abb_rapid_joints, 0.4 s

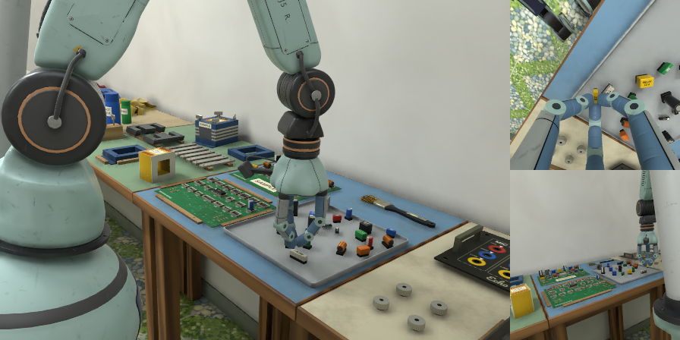R joints 11 14 134 5 22 -34, 311 -66 57, 0 0 -100, 95 32 0, 3, tips 0 -10 147, 10 6 146, -6 3 146. Torso joints 222. Base. Camera -108 -641 411, 48 82 -31, 87 -49 3
MoveAbsJ [11.0,13.9,133.8,4.7,22.4,-33.5], vmax, fine, tool0;
g_MoveTo 2.6;
Set_thumb [0.0,-9.7,146.6];
Set_index [9.7,6.1,146.3];
Set_middle [-5.9,3.5,146.2];
Set_torso [222.0];
Set_base [0.0,0.0,0.0];

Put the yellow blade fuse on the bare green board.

MoveAbsJ [-4.9,11.9,135.1,0.4,23.6,-5.5], vmax, fine, tool0;
g_MoveTo 0.0;
Set_thumb [0.0,-6.4,145.2];
Set_index [5.4,3.1,144.1];
Set_middle [-3.0,1.6,144.6];
